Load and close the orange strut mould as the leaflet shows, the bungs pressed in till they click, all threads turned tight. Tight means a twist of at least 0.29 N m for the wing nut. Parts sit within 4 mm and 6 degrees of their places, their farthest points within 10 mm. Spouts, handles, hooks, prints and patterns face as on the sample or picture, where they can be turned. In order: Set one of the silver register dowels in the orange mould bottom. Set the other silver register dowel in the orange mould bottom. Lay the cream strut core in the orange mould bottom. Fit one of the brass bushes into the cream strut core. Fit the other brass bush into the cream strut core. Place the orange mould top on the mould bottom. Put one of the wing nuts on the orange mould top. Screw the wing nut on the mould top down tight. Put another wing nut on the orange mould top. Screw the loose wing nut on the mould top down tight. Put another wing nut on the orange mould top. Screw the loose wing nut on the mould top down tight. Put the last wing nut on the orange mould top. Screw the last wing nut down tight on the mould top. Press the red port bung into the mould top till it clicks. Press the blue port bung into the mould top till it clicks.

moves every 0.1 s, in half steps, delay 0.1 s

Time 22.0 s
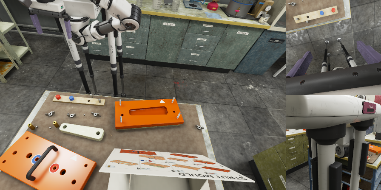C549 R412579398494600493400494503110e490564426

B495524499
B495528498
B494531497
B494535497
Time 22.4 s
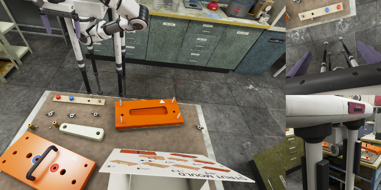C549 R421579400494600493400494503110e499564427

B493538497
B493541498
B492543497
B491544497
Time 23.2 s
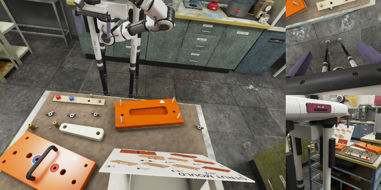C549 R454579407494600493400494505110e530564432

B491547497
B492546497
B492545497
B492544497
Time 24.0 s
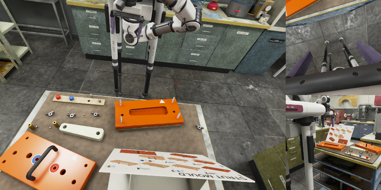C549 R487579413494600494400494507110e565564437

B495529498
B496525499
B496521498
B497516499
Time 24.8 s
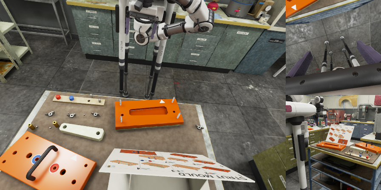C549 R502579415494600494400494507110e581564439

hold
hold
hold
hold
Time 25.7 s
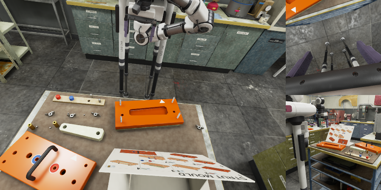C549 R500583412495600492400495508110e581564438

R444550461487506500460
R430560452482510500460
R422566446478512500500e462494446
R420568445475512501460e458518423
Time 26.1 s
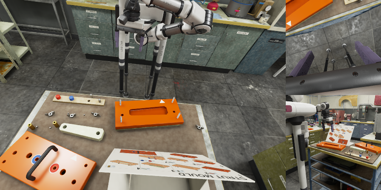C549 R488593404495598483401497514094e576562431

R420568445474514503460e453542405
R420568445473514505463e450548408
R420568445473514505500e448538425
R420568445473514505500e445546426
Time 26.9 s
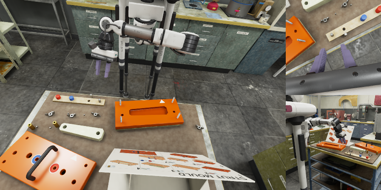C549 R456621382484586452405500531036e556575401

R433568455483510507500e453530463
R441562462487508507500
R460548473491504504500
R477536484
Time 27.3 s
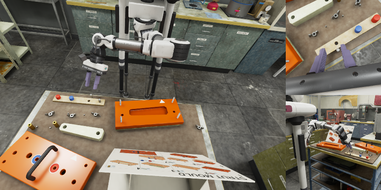C549 R443634374477580445407500538036e546581394

R490520493
hold
hold
hold
R500512500
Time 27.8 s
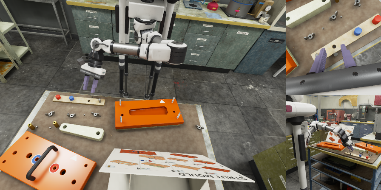C549 R441637373477579444407500538036e543583392

R499526502500502500500
R499536502
R500538500
R502540501
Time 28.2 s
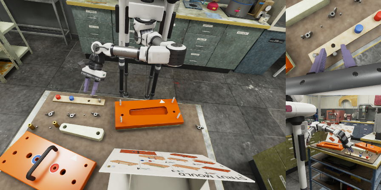C549 R441642373477580444408500538036e543585391

R502538501
R500524500
R500510500
hold
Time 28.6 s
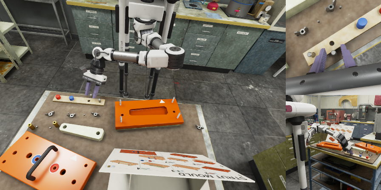C549 R441648373477579444408500538036e543589390

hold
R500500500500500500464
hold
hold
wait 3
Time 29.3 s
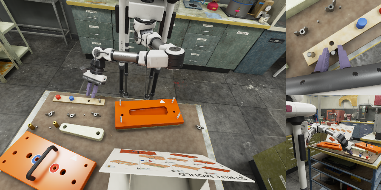C549 R441649373477579444408500538015e542589390

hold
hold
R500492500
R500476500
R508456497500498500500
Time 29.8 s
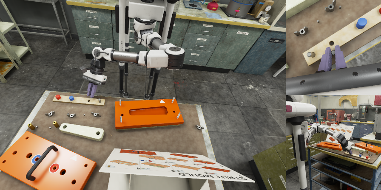C549 R441648373477580444408500538010e542589390

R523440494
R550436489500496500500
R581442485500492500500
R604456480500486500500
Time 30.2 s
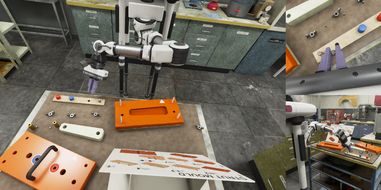C549 R446638372477579444407500537011e548584394

R614470478501484498500
R616480477501484498500
R619486477500482500500
R622490476500480500500
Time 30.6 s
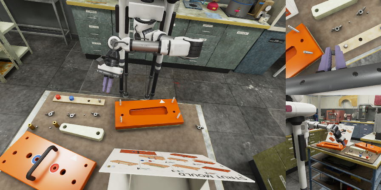C549 R467631368483580442404500528010e567583407

R623494477500480500500
R622498478500480500500
R621500477500480500500
R622500476501480498500
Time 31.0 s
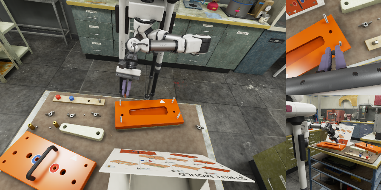C549 R492629363491580440401500515010e583587425

R622500476501480498500
R621502477500480500500
R621504477500482500500
R621506477500484500500
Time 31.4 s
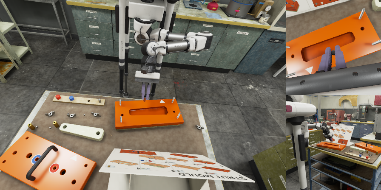C549 R516629358499580440400500501010e592591441

R621508477500484500500
R615512479500486500500
R606516481501488498500e513512551
R583520486499492497500
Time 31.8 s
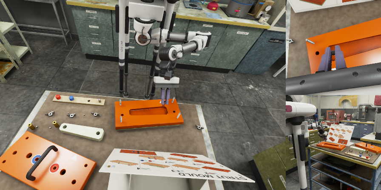C549 R540631354506580440400500490010e597596455

R554524491
R527520495
hold
R503502499
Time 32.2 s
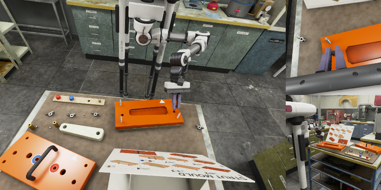C549 R552635352508580440401501487010e598598461

hold
hold
R499506502499500502500
R501512503
R501520503499500502500
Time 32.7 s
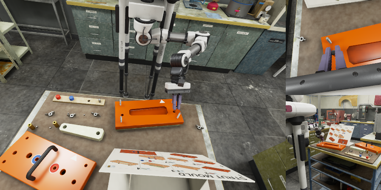C549 R553636352508579440401500487010e598599461

R502524501
R500526500
R501524498
R501528498
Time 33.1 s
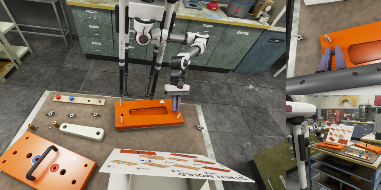C549 R553640352508579439401500487010e598602462

R500532496
hold
R500524496
hold
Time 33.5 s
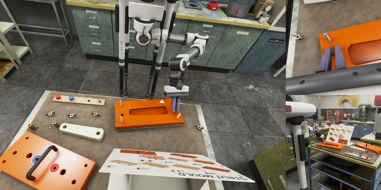C549 R553642352508579439401500487010e599603462

hold
R500522496
R501524494
R501524494
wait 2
R500518496
R499510497
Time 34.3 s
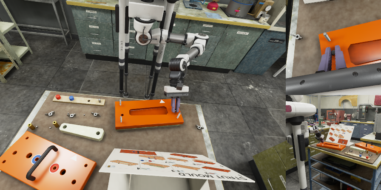C549 R553642352508579439401500487010e598603462

R500504500
R500498500
R500496500
hold
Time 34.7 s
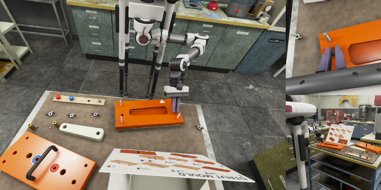C549 R553642352508579439401500487010e599603462

hold
R499496502500500500518
hold
hold
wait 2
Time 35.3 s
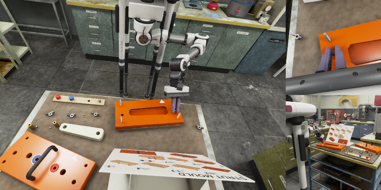C549 R553642352508579440401500487015e598603462

hold
R500494500
R500478500
R497462501
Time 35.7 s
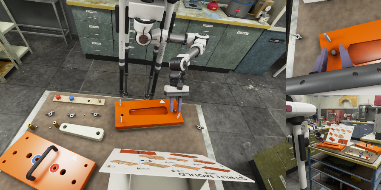C549 R553641352508579440401500487028e598602462

R489454504
R469456513500502500508
R440462526500504500500
R417472537500508500500
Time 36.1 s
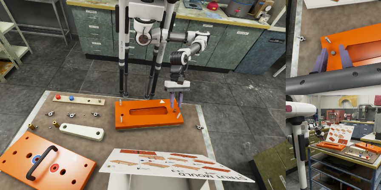C549 R551633353507579440401500487028e598598461

R402484545500510500500
R396494547500512500500
R393498545500512500500
R391500540502514501500
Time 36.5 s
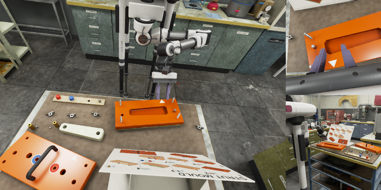C549 R532629362504579439400500493036e597593456

R389502534502516501500
R387502529500516500500
R385502521500516500500
R384502514500514500500
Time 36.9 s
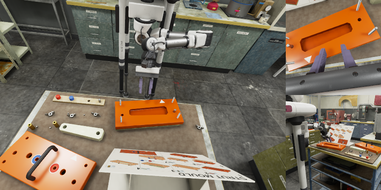C549 R510629369498579439400500503036e592589443

R384502505502514501500e437464397
R383502498500516500500e428470397
R385502489500516500500e420478400
R385506485500514500500e414484404
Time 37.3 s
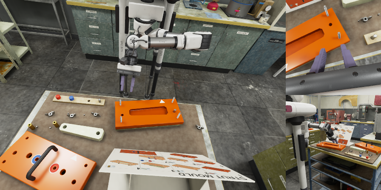C549 R487629370492580440401500514036e580582422

R385510483499512502500e410488413
R394524485499512502500
R406540487500510500500
R429556489500508500500
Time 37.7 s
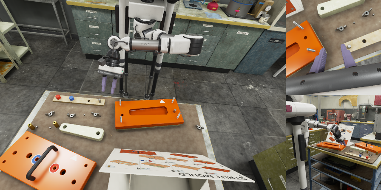C549 R464632367486579441403500522036e562580404

R459566493
R484566496
R496552498
R500532500
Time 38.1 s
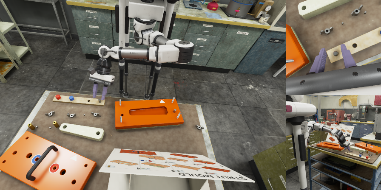C549 R454644365484580442403500526036e552585396

R502514501
hold
hold
R500500500
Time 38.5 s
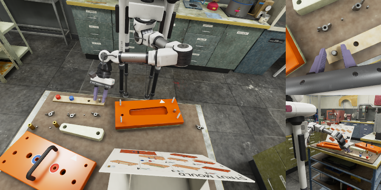C549 R454648366484580442403500526036e552587395

hold
R498502499
R498502499500500500464
hold
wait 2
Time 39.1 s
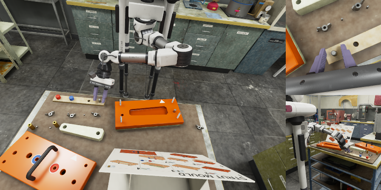C549 R454648365484580442403500526036e552588395

hold
hold
hold
hold
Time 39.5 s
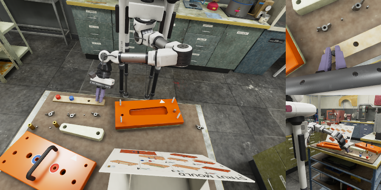C549 R454648365484580442403500526010e552588395

R500498500
R500484500
R503466499
R514450489
R531444478
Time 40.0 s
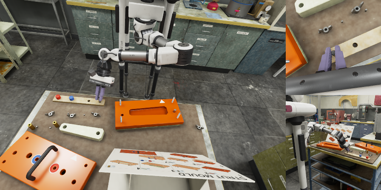C549 R454644365484580442403500526010e552586396

R558446460
R579454445
R593466435
R595478431
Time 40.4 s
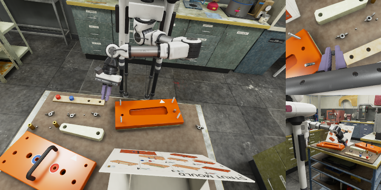C549 R467634357484580442403500526010e563583403

R590492435
R580502444
R557516461
R531524478
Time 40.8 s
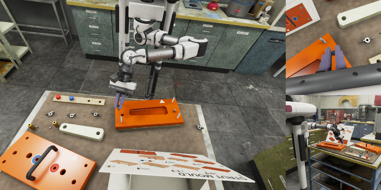C549 R484633344484580442403500526010e575586414

R511518492
hold
R500500500
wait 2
R500510500
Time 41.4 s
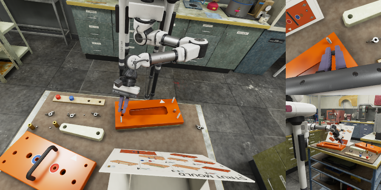C549 R486636343484579441403500526010e577589415

R499522502e502502501
R499528502e499508497
R500526500e503508499
R500522500e499510497
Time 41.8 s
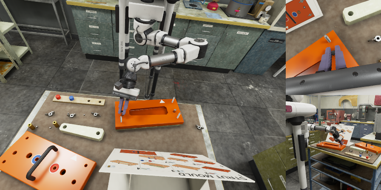C549 R486639343484579441403500526010e577589415

R499528497e500514496
R500532496
R498534495
R498534495
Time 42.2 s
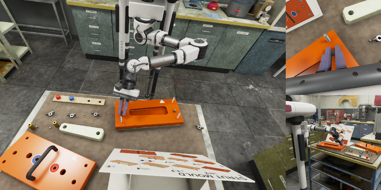C549 R486641343484578440403500526010e577591415

hold
hold
R499516497
R499510497
R500504500
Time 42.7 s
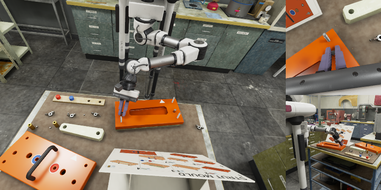C549 R486642343484579440403500526010e577591415

R500498500
hold
R499496502
hold
hold
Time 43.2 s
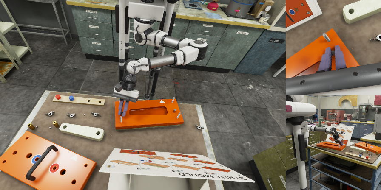C549 R486642343484579441403500526010e577591415

R499496502502500501518
hold
R499496502500500500500
R502500501
hold
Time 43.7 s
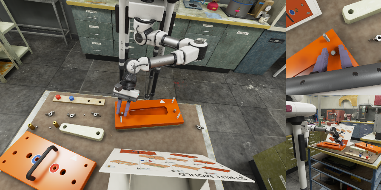C549 R486641343484580442403499526028e577591415

hold
R500492500
R500478500
R498466499500504500500
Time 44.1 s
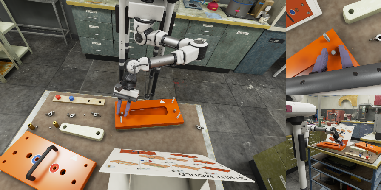C549 R486641343484580442403500526028e577591415

R495460502500512500500
R479460501500524500500
R459464502500536500500
R440476504500544500540
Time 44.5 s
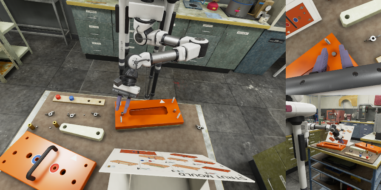C549 R485634343480580443406500533028e577588416

R428490506499548502500
R424504505499550502500
R423510502499550502500
R424514496499550502500
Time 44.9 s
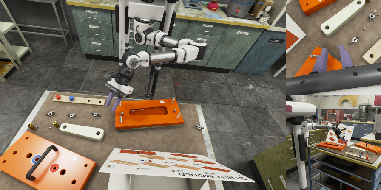C549 R471631344462579452421500561035e574591411

R428514488499550502500
R433514478499550502500
R441512466499550502500
R450514457497550501500
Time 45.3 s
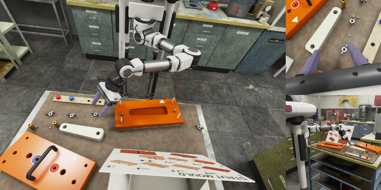C549 R457633342447579468447499585068e566598403

R457514452498550499500
R461514449500550500500
R466516447500550500500
R470524452499548502500
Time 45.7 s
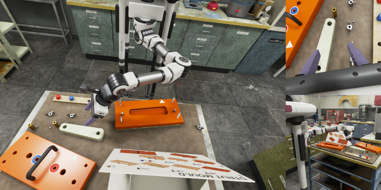C549 R448636332439579487479499598068e553606394

R477530462497542501500
R484532474497534501500
R493528487497524501500
R497518496500514500500
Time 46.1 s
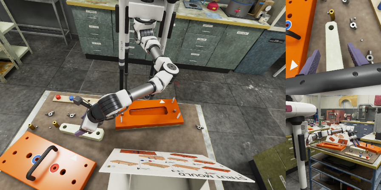C549 R443642324438578505509500600068e539611387

R500508500500506500500
hold
hold
hold
